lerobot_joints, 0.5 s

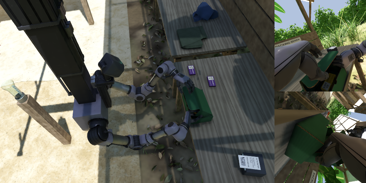R joints 30 -5 96 54 -56 -134, 717 -93 103, 99 14 0, -14 99 0, 0, tips 15 32 124, 20 46 124, 5 46 125, -11 47 122, -28 49 109. L joints 49 -9 100 41 -90 -12, 642 42 209, 22 -54 -81, -63 56 -54, 62, tips 15 -8 124, 24 -85 125, 5 -86 125, -14 -86 122, -36 -86 109. Torso joints 261. Base. Camera 343 -723 1346, -3 59 -81, 99 -10 -11
{"right_j1.pos": 30.4, "right_j2.pos": -5.3, "right_j3.pos": 95.9, "right_j4.pos": 54.3, "right_j5.pos": -55.6, "right_j6.pos": -134.4, "right_grip.pos": 0, "right_thumb_x.pos": 15.2, "right_thumb_y.pos": 32.4, "right_thumb_z.pos": 123.9, "right_index_x.pos": 20.3, "right_index_y.pos": 45.7, "right_index_z.pos": 124.0, "right_middle_x.pos": 5.0, "right_middle_y.pos": 46.4, "right_middle_z.pos": 124.9, "right_ring_x.pos": -10.8, "right_ring_y.pos": 47.2, "right_ring_z.pos": 122.2, "right_little_x.pos": -28.4, "right_little_y.pos": 48.9, "right_little_z.pos": 109.4, "left_j1.pos": 49.3, "left_j2.pos": -8.7, "left_j3.pos": 99.6, "left_j4.pos": 41.5, "left_j5.pos": -90.4, "left_j6.pos": -12.4, "left_grip.pos": 64, "left_thumb_x.pos": 15.4, "left_thumb_y.pos": -8.3, "left_thumb_z.pos": 124.4, "left_index_x.pos": 23.9, "left_index_y.pos": -84.8, "left_index_z.pos": 125.3, "left_middle_x.pos": 5.0, "left_middle_y.pos": -85.6, "left_middle_z.pos": 125.4, "left_ring_x.pos": -14.3, "left_ring_y.pos": -85.9, "left_ring_z.pos": 121.8, "left_little_x.pos": -36.3, "left_little_y.pos": -86.2, "left_little_z.pos": 109.2, "t1.pos": 260.7, "forward.pos": 0.0, "left.pos": 0.0, "turn_left.pos": 0.0}

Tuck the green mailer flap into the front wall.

{"right_j1.pos": 30.4, "right_j2.pos": -5.2, "right_j3.pos": 95.8, "right_j4.pos": 54.4, "right_j5.pos": -55.7, "right_j6.pos": -134.3, "right_grip.pos": 0, "right_thumb_x.pos": 19.1, "right_thumb_y.pos": 45.2, "right_thumb_z.pos": 120.6, "right_index_x.pos": 20.3, "right_index_y.pos": 41.5, "right_index_z.pos": 122.3, "right_middle_x.pos": 5.0, "right_middle_y.pos": 43.0, "right_middle_z.pos": 123.5, "right_ring_x.pos": -10.8, "right_ring_y.pos": 46.6, "right_ring_z.pos": 121.8, "right_little_x.pos": -29.4, "right_little_y.pos": 48.8, "right_little_z.pos": 109.2, "left_j1.pos": 57.3, "left_j2.pos": -9.4, "left_j3.pos": 84.5, "left_j4.pos": 45.1, "left_j5.pos": -86.6, "left_j6.pos": 3.5, "left_grip.pos": 65, "left_thumb_x.pos": 15.5, "left_thumb_y.pos": -8.1, "left_thumb_z.pos": 124.4, "left_index_x.pos": 24.3, "left_index_y.pos": -85.0, "left_index_z.pos": 125.3, "left_middle_x.pos": 5.0, "left_middle_y.pos": -85.2, "left_middle_z.pos": 125.4, "left_ring_x.pos": -14.6, "left_ring_y.pos": -85.3, "left_ring_z.pos": 121.9, "left_little_x.pos": -36.0, "left_little_y.pos": -85.8, "left_little_z.pos": 109.2, "t1.pos": 260.5, "forward.pos": 0.1, "left.pos": 0.0, "turn_left.pos": 0.0}
